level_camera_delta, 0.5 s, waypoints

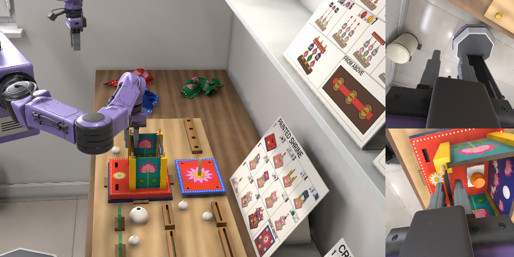R -154 860 1388, 0 100 0, 99 0 15, 18. L -434 713 1879, 0 100 0, 40 0 -92, 32. Base. Camera 1012, 3 50 87, 100 -6 0

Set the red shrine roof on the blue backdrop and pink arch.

R501476501499500499512 L500500500 B500500500
